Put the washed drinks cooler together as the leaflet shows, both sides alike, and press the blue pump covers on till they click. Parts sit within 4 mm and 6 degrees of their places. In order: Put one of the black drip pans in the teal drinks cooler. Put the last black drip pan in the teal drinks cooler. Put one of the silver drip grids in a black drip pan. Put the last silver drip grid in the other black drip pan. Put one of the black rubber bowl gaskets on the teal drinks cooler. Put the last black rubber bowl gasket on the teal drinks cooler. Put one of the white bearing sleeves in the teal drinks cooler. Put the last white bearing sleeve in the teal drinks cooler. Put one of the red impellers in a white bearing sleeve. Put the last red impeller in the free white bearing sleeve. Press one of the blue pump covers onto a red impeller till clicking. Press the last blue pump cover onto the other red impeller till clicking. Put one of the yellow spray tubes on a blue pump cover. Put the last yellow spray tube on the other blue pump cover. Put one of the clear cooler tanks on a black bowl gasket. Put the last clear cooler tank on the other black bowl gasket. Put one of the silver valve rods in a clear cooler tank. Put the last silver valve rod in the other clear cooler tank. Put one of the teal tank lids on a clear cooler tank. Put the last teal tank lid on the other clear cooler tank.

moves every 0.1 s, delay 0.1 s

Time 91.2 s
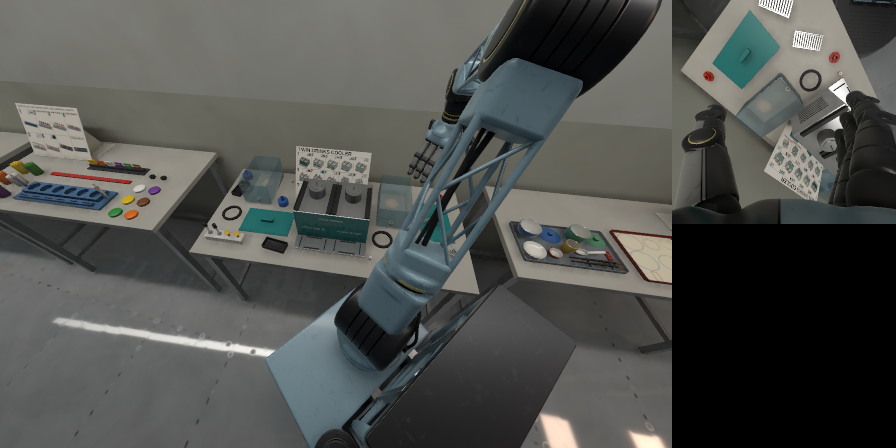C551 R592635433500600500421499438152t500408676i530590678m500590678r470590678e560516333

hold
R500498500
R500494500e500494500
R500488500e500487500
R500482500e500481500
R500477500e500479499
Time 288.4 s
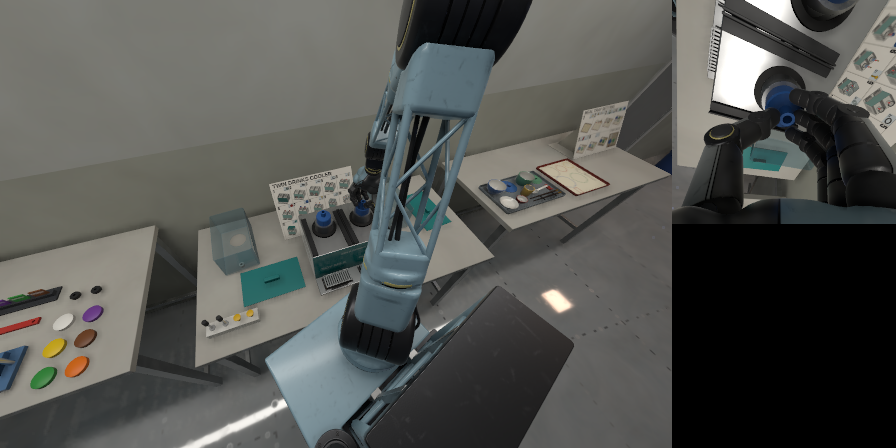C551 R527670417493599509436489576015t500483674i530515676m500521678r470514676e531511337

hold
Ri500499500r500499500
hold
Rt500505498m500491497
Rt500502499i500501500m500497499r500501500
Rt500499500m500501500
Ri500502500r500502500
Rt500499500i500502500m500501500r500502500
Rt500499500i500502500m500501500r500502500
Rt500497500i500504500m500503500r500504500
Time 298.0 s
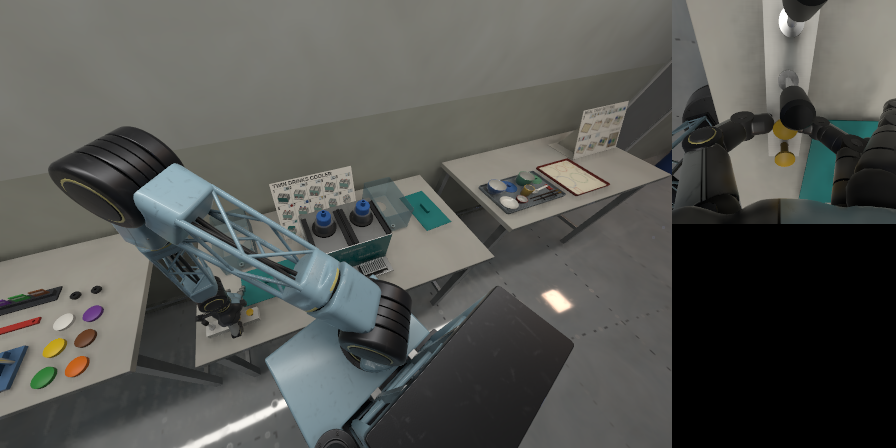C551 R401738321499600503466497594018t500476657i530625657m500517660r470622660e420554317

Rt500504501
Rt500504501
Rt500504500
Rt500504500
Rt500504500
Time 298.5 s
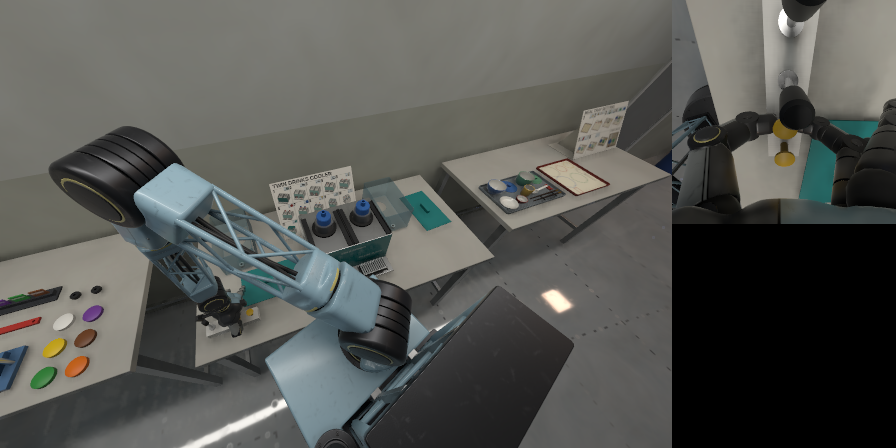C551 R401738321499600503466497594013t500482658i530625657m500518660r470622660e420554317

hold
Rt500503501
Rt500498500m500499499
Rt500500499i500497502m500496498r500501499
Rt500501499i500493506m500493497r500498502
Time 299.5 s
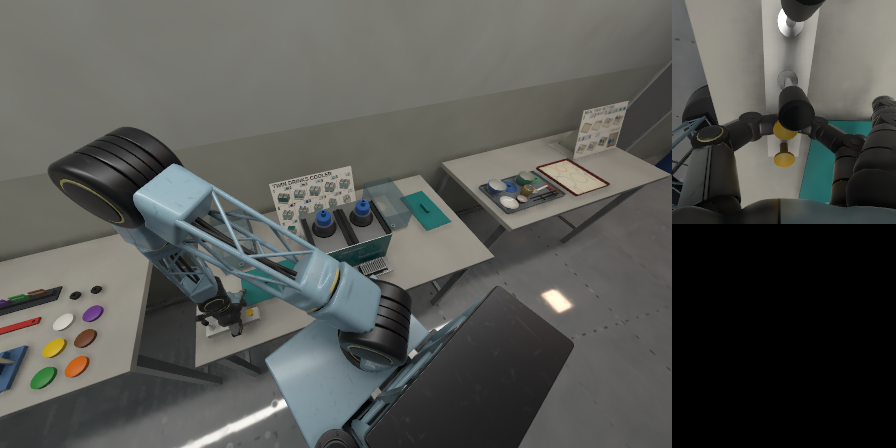C551 R401738321499600503466497594007t500485657i530615665m500515659r470612667e420554316

R500482500i500493504r500500499
R501480500r500501499
R501483500i500499501m500498499r500500499
R500490500r500497502
hold
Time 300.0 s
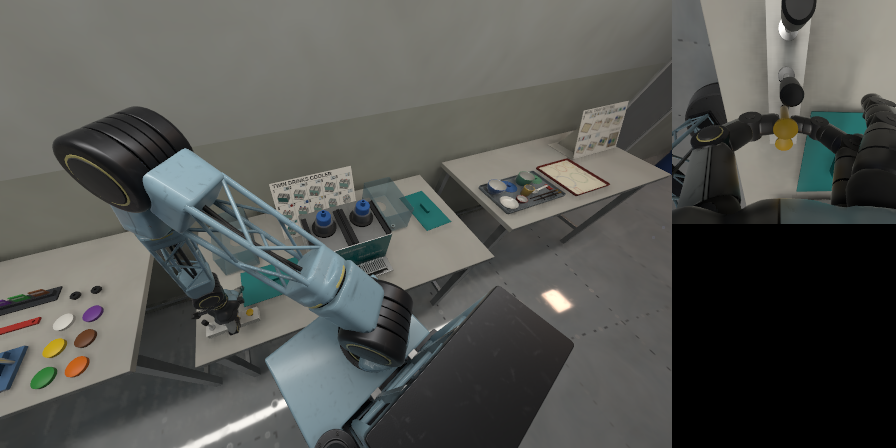C551 R401730321499600503466496594008t500484657i530606670m500516660r470611668e427547319

R500500500
hold
R502498502e503499507
R508491510i500501499
R516482519
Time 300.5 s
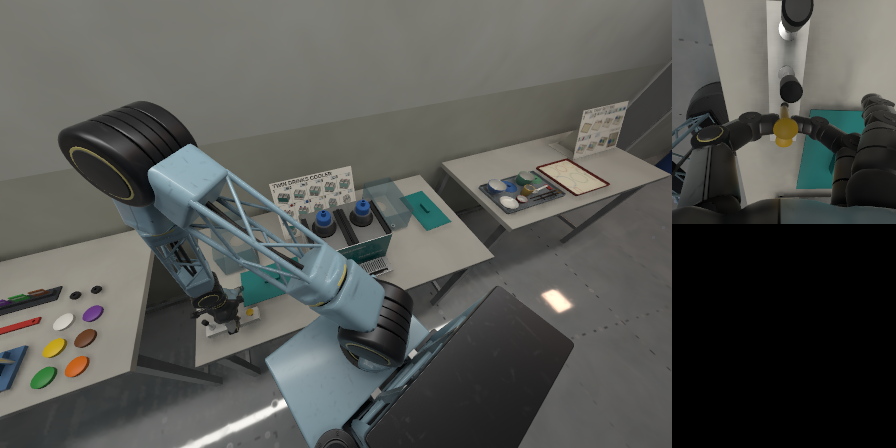C551 R402728321499600503466497594008t500485657i530606671m500516660r470608670e430545323

R525473527
R532468533e543471523
R535466536t500502499m500497499e546469518
R535466536i500498501r500498501e547470514
R536467536t500503499i500495503m500496499r500497502e548472512
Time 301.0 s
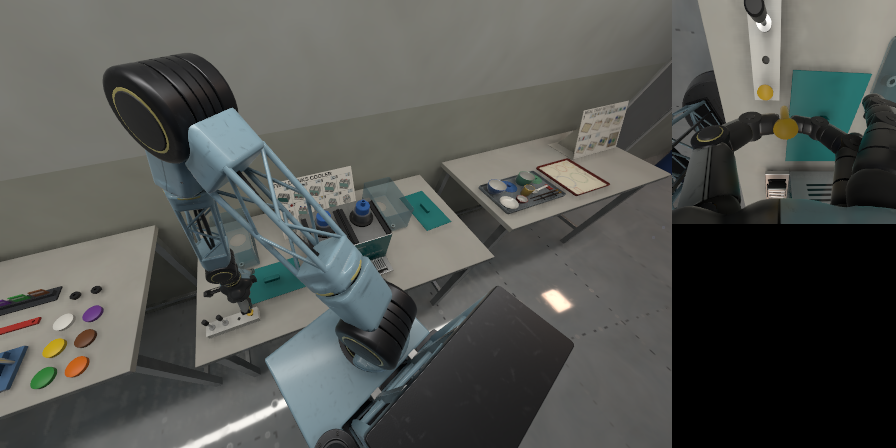C551 R415714335498600503466496594008t500485657i530607670m500516660r470608670e446533331

R537467535t500503498i500492504m500495498r500495503e549474508
R537467535499500500500t500504498i500492504m500494497r500494503e548475503
R536467535i500493503e545476497
R537468535i500495502m500494497r500496502e542478492
R536468535i500497502m500493497r500495502e538480487
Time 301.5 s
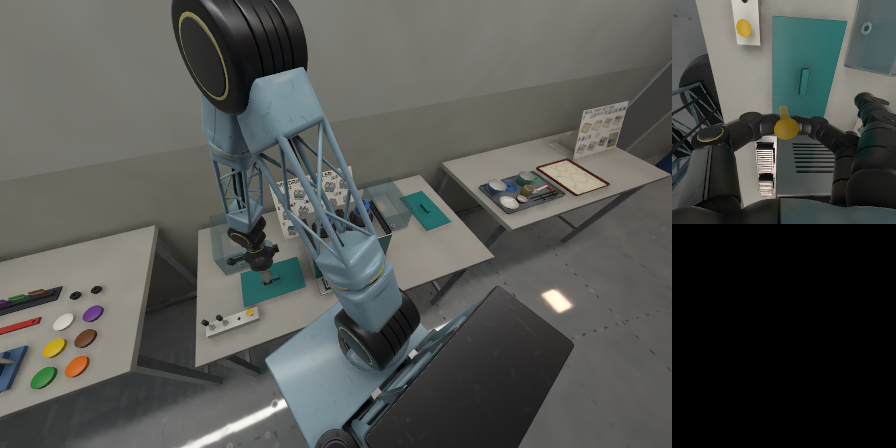C551 R434696354498600502466497594007t500485657i530598674m500516660r470601674e473518333

R536467535r500495502e535482484
R536467535t500504498i500499501e535484486
R537467536
R537467536
R536468536
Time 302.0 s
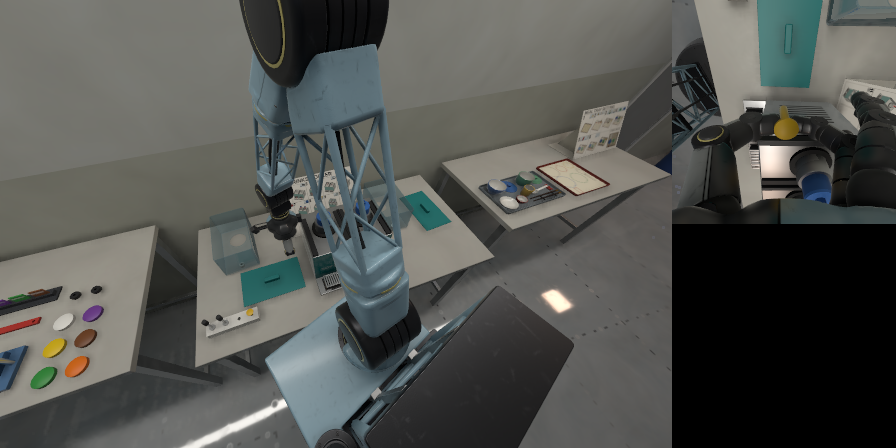C551 R454678373497600502466497594007t500485657i530595676m500515660r470596676e494509326

R536468535
R537468536
R537469536500500500500
R537475536
R535483534
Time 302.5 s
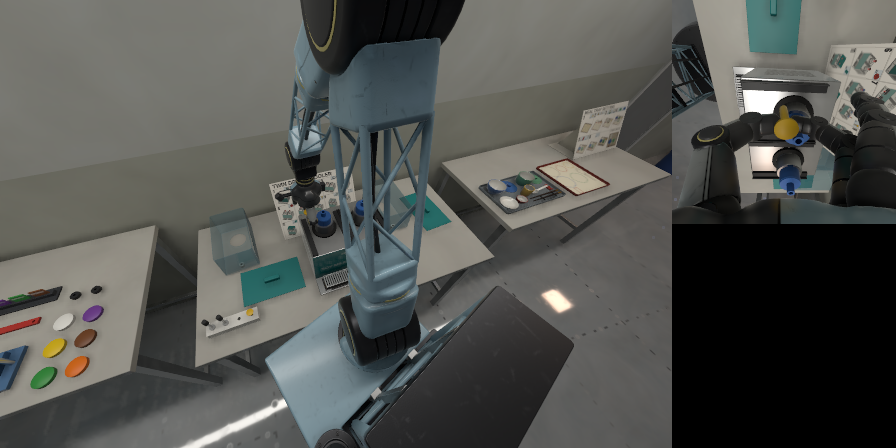C551 R474660393497600502466497594007t500485657i530595676m500515660r470595676e507505320

R525500525
R514514513
R505514505
Ri500499500m500494498r500499501
Rt500503499m500495498
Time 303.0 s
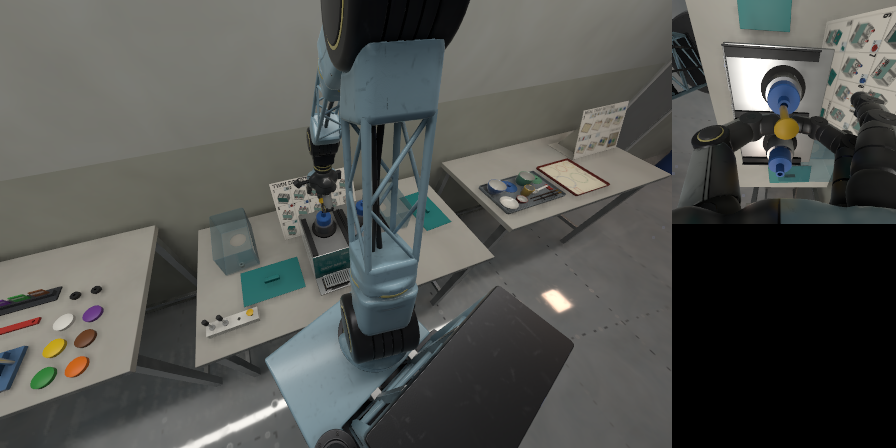C551 R486660404497600501466498594007t500485657i530595676m500515660r470595676e510507326

Rt500501499i500502499m500497499r500501499
Ri500507497m500498499r500506497
Ri500509496r500509496
R500500500i500508496r500509496
Ri500506497r500506497
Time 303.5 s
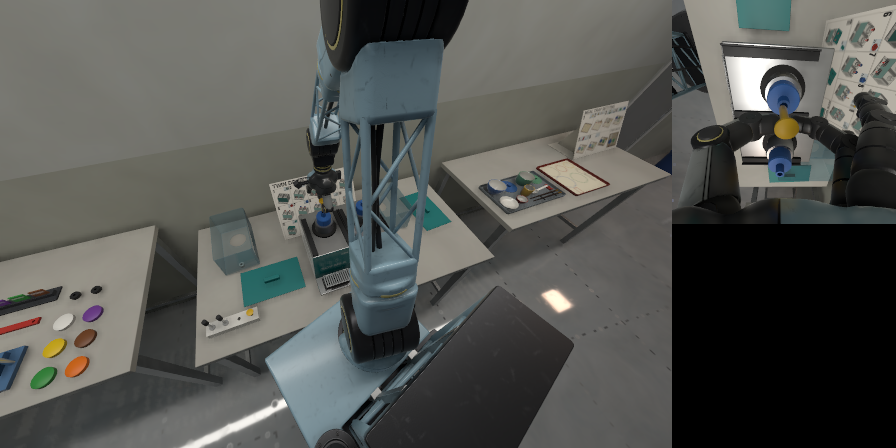C551 R486660404497600502466498594008t500485657i530600674m500516660r470600674e510506326

hold
hold
R500502500503500500500t500502500i500502499r500502499
R500505500505500501500
R500506499504500501500
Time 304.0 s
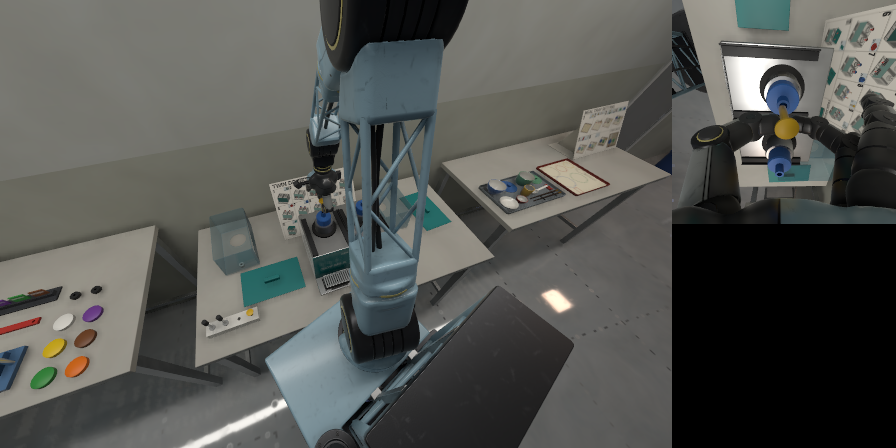C551 R486661404497600504466495594008t500485657i530607670m500516660r470607671e510506325

R501506500503500501500
R500508500r500501499
R500510499
R500511500
R500512500
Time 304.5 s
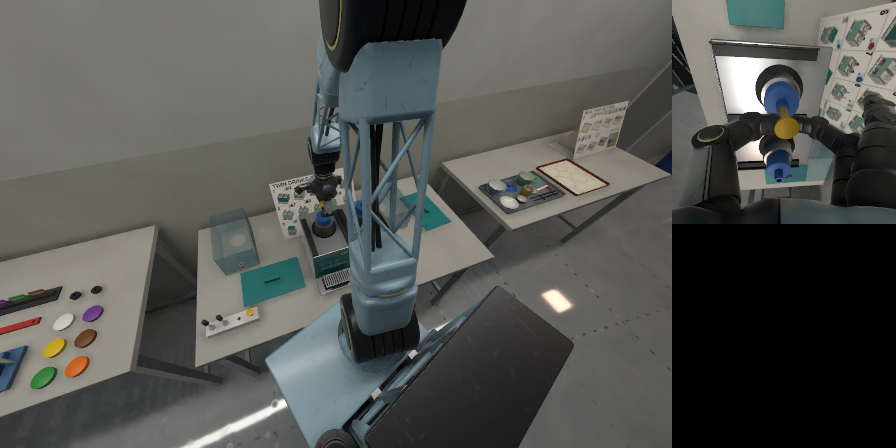C551 R486665404496600508466491594008t500485657i530608670m500516660r470608670e509507327

R500508500
hold
Rm500497499r500499501
Rr500498501
Rt500501499
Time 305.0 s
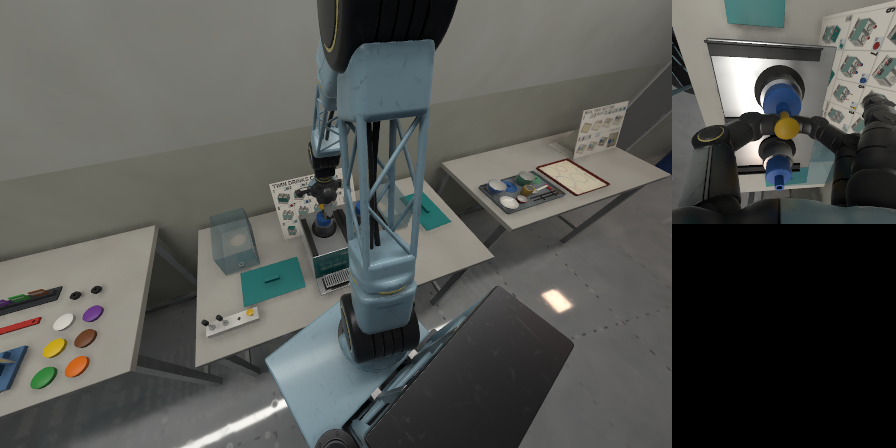C551 R486668404496600508466491594008t500485657i530608670m500516660r470608669e509508330

Rm500499500r500500499
Rt500499500m500501500r500502499
hold
Rt500499500m500501500
Rt500498500m500501500
Rt500497500m500503500
Rt500491500i500505497m500506500r500504497
